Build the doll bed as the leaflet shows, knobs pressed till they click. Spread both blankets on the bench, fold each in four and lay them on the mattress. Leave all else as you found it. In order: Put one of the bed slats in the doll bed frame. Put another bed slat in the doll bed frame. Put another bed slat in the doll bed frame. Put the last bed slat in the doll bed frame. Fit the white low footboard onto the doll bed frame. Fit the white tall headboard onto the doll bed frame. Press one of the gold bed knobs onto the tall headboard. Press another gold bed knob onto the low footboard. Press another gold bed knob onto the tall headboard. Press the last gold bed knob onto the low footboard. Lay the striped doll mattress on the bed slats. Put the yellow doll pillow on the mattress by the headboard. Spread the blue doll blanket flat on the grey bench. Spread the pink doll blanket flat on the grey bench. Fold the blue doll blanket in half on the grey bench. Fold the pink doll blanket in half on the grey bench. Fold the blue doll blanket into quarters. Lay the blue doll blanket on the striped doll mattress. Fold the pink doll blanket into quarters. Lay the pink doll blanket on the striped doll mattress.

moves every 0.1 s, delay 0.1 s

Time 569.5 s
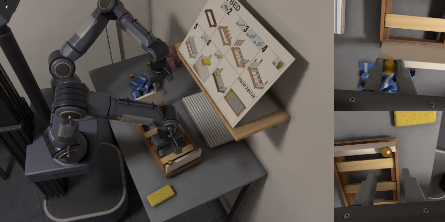C554 R504770399500600500413500451037e435675387 L494775484500600500413500451019e441706541

hold
L499499500500500500519
hold
hold
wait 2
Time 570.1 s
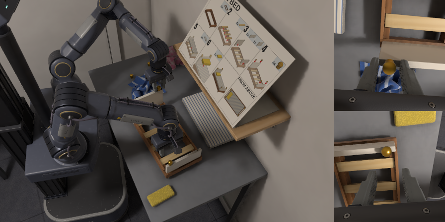C554 R504770399500600500413500451037e435675387 L494775484500600500413500451037e441705541

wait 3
L499493500
L498486501
L496480508e493495504
L494479517
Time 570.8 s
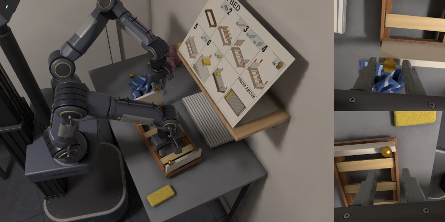C554 R504770399500600500413500451037e435675387 L494773484500600500413500451038e440704541

L492483528
L490491535500499500500
L489499541500496500500
L490505544500494500500e475498521
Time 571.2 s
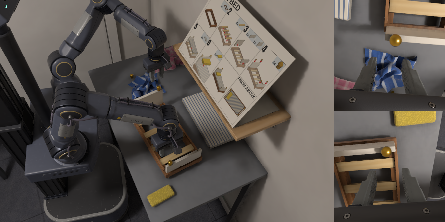C554 R504770399500600500413500451037e435675387 L491766496501600500414500450038e429700548

L490511543500493500500e478502520
L491514544500491500500
L492515543500490500500
L492515543501490500500
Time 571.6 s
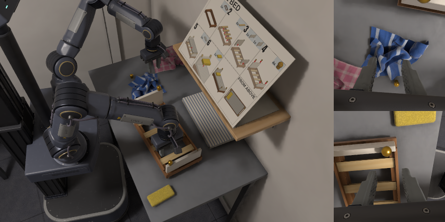C554 R504770399500600500413500451037e435675387 L487770512500600500419500442038e422701554

L492515543501490500500
L492515543500490500500e483504513
L492515543500490500500e484506513
R499500500 L492515543500490500500e485506512
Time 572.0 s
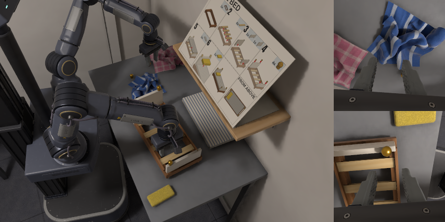C554 R504770399500600500413500451037e435675387 L484778532500600500429500429038e412701561

L492515543500489500500e486506510
L492516542500489500500e488507510
L492520539501489500500e491509510
L493524533501488500500
